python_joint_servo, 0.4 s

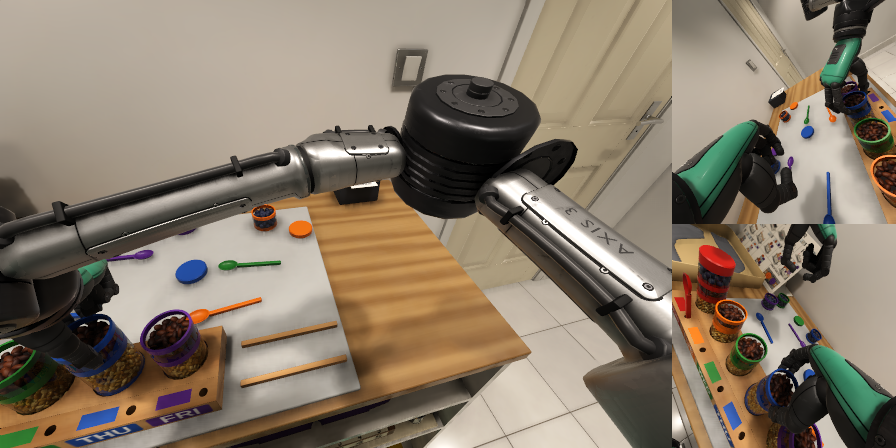R joints 110 -3 -93 102 64 -75 81, 368 217 130, 1 2 -100, 86 50 1, 49, tips 14 15 124, 25 78 125, 7 79 125, -10 42 56, -22 42 51. L joints 66 73 -35 78 123 -90 -61, 493 390 211, 8 -23 -97, -35 90 -24, 10, tips 18 -29 106, 18 -65 108, 6 -43 74, -10 -40 66, -21 -39 60. Torso joints 235. Base. Head -14 31. Camera 147 -22 438, 75 -21 -62, -24 -97 3
right.servo_j([1.913, -0.050, -1.623, 1.774, 1.109, -1.301, 1.412])
right.gripper.move(0.049)
right.move_thumb(0.014, 0.015, 0.124)
right.move_index(0.025, 0.078, 0.125)
right.move_middle(0.007, 0.079, 0.125)
right.move_ring(-0.010, 0.042, 0.056)
right.move_little(-0.022, 0.042, 0.051)
left.servo_j([1.156, 1.277, -0.615, 1.370, 2.144, -1.564, -1.065])
left.gripper.move(0.010)
left.move_thumb(0.018, -0.029, 0.106)
left.move_index(0.018, -0.065, 0.108)
left.move_middle(0.006, -0.043, 0.074)
left.move_ring(-0.010, -0.040, 0.066)
left.move_little(-0.021, -0.039, 0.060)
torso.move(0.235)
base.move(0.000, 0.000, 0.000)
head.move(-0.249, 0.544)

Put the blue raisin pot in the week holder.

right.servo_j([1.848, -0.052, -1.622, 1.780, 1.046, -1.322, 1.413])
right.gripper.move(0.033)
right.move_thumb(0.020, 0.067, 0.102)
right.move_index(0.021, 0.051, 0.118)
right.move_middle(0.006, 0.051, 0.115)
right.move_ring(-0.011, 0.043, 0.056)
left.servo_j([1.156, 1.279, -0.615, 1.372, 2.145, -1.564, -1.064])
head.move(-0.246, 0.544)
